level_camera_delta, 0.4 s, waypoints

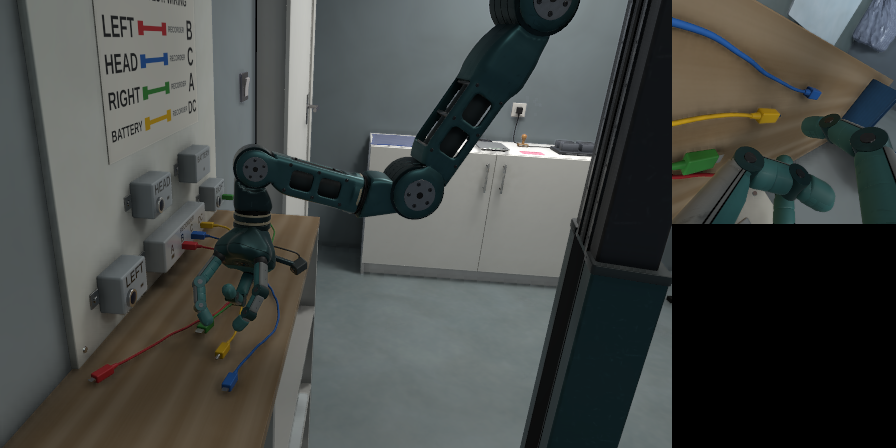R -141 406 660, -14 68 -71, -14 -73 -67, 40, tips 0 30 107, 24 14 152, -24 14 152. Base. Camera 455, 2 35 94, 100 -6 0

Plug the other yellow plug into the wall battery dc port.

R500541502500500500499t500500500i500500500m500500500 B500500500
